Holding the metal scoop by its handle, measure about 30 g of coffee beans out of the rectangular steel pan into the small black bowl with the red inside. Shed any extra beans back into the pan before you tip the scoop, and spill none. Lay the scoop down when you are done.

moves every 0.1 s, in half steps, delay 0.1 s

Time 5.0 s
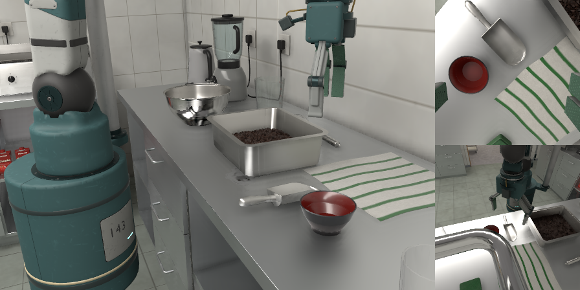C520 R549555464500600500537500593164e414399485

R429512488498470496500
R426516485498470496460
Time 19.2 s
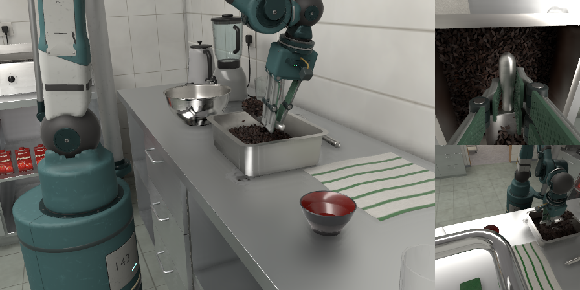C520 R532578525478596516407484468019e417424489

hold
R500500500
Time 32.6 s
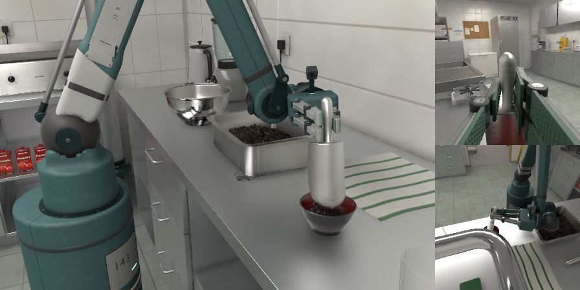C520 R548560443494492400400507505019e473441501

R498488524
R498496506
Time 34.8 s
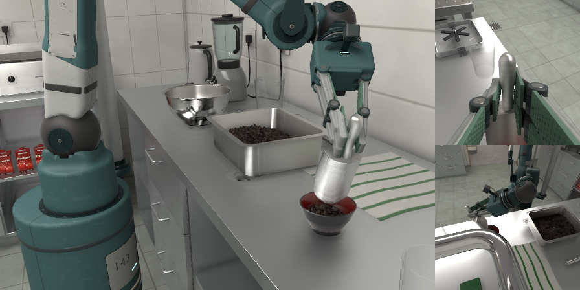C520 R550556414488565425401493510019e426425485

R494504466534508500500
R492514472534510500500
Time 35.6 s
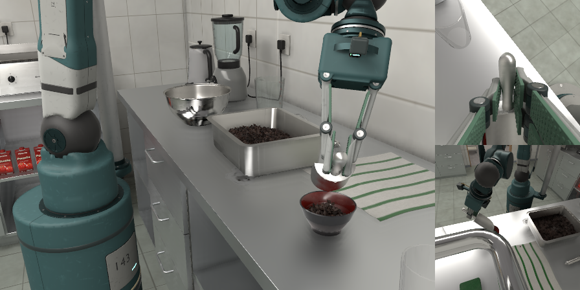C520 R542566413478590462406492533019e424424481

R464530540519532490500
R463530545517532488500
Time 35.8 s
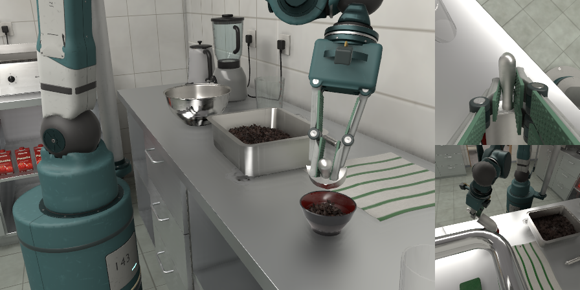C520 R538569417478593470410493544019e422424481

R465530549517532488500
R465530551516532487500
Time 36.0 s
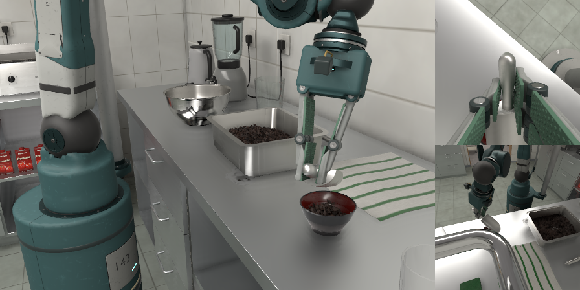C520 R534573422480595478416495554019e418424482

R464530553514532486500
R464528556513532485500
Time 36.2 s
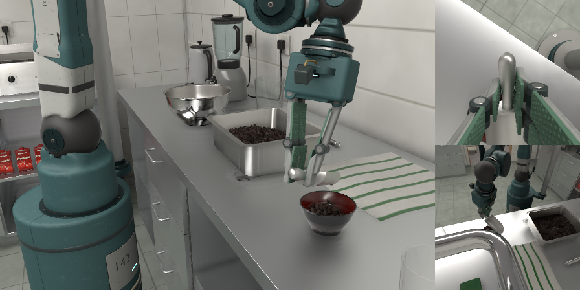C520 R530576428483597485423496564019e414423484

R467524558512532486500
R469522562510532485500
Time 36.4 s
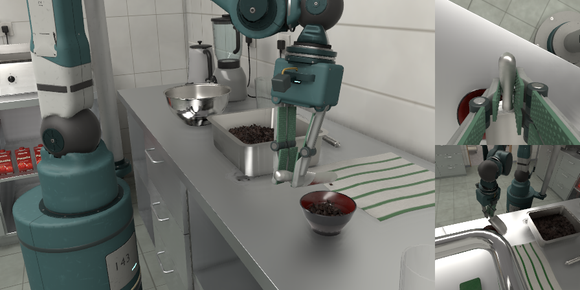C520 R527579435487599490431498573019e409423485

R470524567507534485500
R471524569506534484500
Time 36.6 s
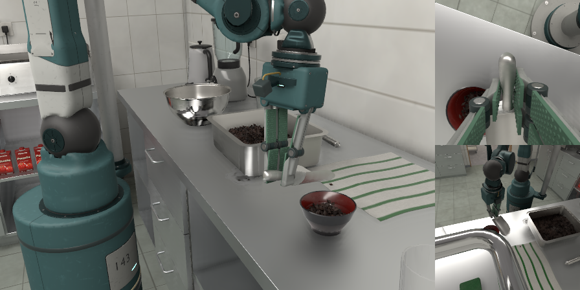C520 R523582442492599493441500581019e403423488

R474528569507532482500
R476534566507530482500
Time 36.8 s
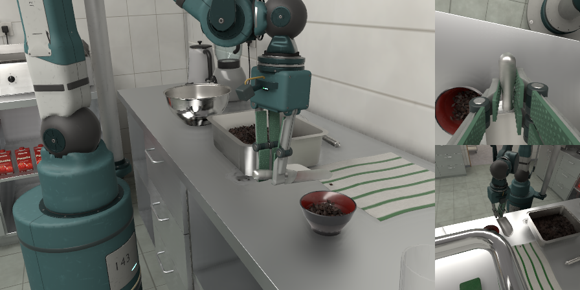C520 R520586451499600496455504589019e396423489

R484552557508526484500
R488566542510520485500
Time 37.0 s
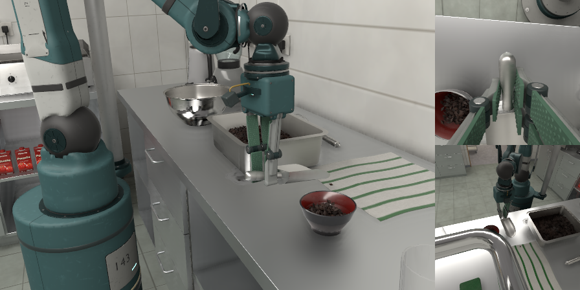C520 R518591456503600497462504592019e393424490

R494560523509512489500
R495546509505504494500e529504493
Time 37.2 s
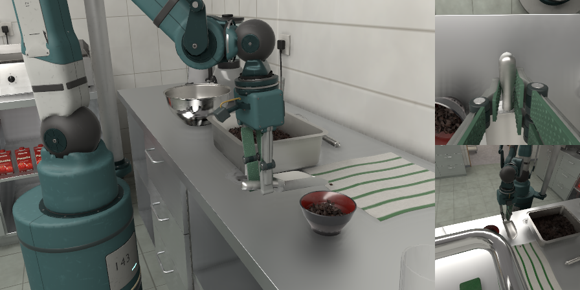C520 R517598459508600500467503594019e396423489

R499538502
R500532500501500498500
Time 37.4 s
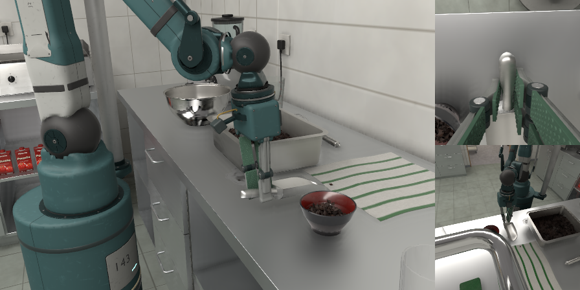C520 R517603459509600501467503594019e399424488

R500518500
hold
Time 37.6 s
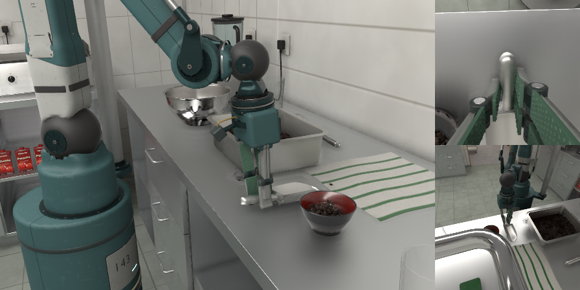C520 R517605459510600501467502594019e401424488

hold
hold
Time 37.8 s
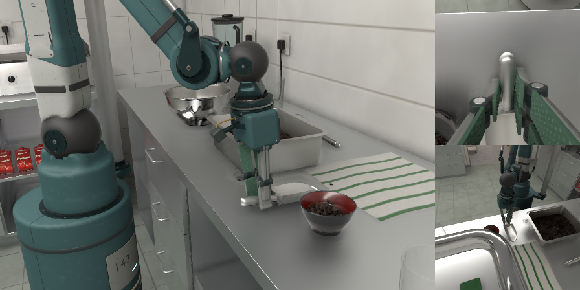C520 R517605459510600501467502594019e401424488

R500500500500500500518
hold
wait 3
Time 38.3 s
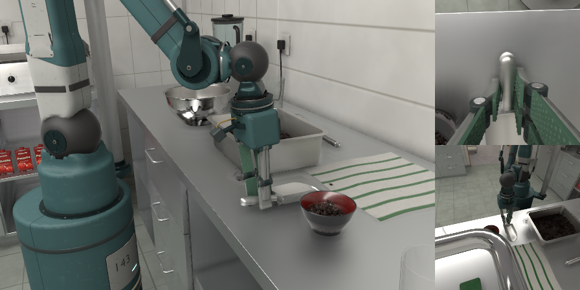C520 R517605459510600501467502594028e401424488

hold
hold
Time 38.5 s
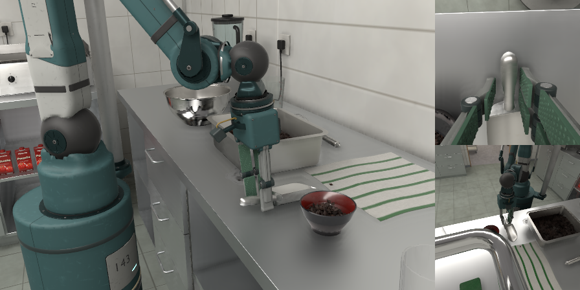C520 R517605459510600501467502594037e401424488

hold
R498500499
R497500497
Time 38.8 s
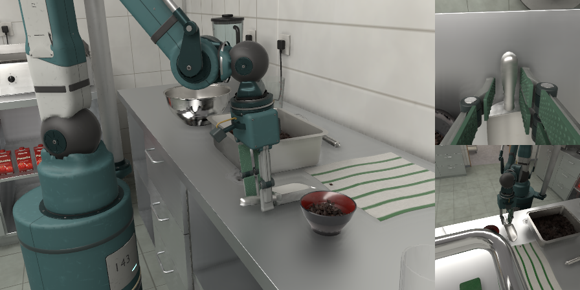C520 R517605459510600501467502594037e401424488

R493492496
R488474495
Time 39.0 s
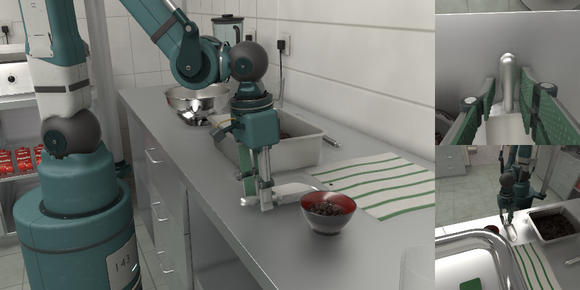C520 R517604459510600501467502594037e400424488

R481450495500500500504
R476430491
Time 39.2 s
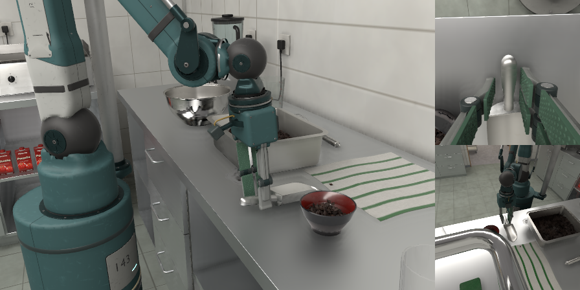C520 R514598458509600501467502594037e392424490

R471414488500500500520
R468406489
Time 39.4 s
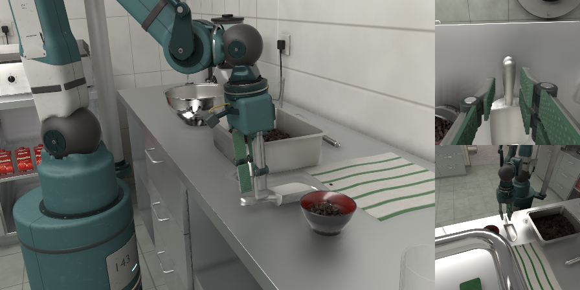C520 R512591457509600501467502594037e380426495

R468408489498500499540
R472414490498500499539
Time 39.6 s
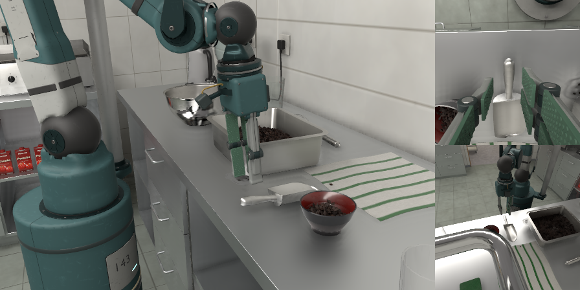C520 R508581456509600502467501594062e368429499

R481436492
R491472495
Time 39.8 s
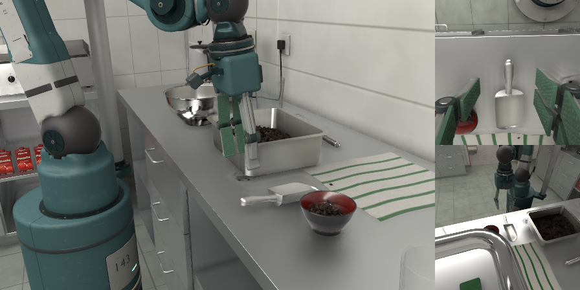C520 R506571455509600502467502594090e360431503

hold
hold
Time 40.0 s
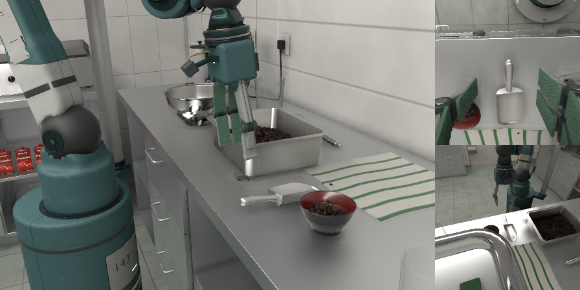C520 R505570454510600501467502594090e360432503

hold
hold
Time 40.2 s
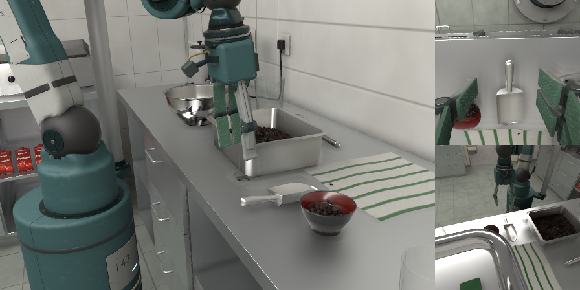C520 R505570454510600501467502594090e360432503

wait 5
R500498500
hold
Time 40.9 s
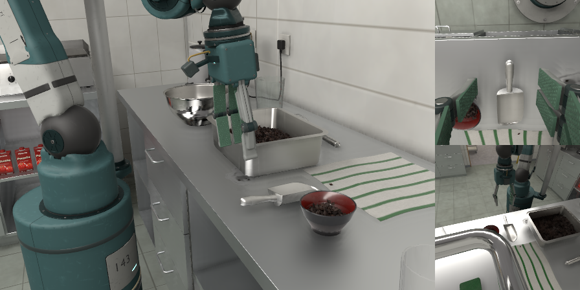C520 R505570454510600501467502594090e360432503

R500500500
hold
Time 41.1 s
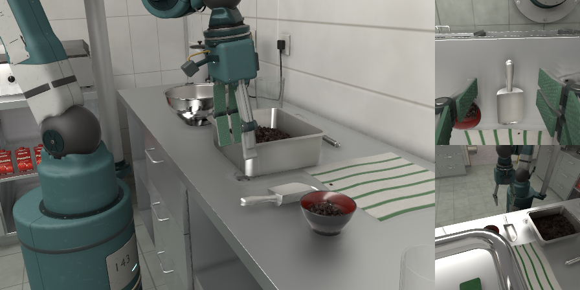C520 R505570454510600501467502594090e360432503

hold
hold
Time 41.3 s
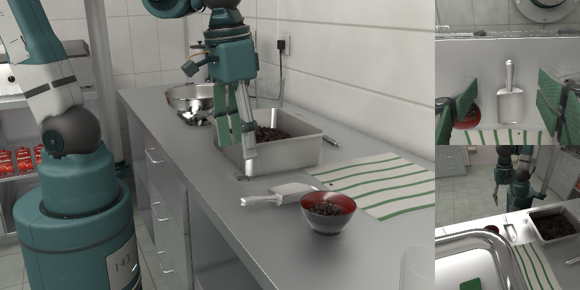C520 R505570454510600501467502594090e360432503

done
